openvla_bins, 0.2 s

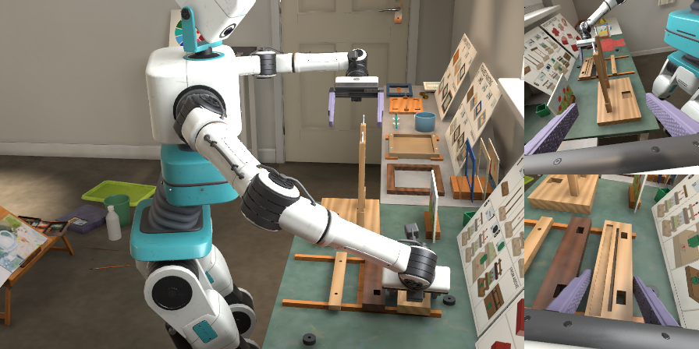R 334 257 1358, 19 35 92, 97 5 -22, 78. L 272 -155 1796, -12 80 -59, -99 -2 17, 128. Base. Camera 796, -4 -92 -38

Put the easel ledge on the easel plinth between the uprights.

129 128 128 128 128 128 76 128 128 128 128 128 128 255 128 128 128
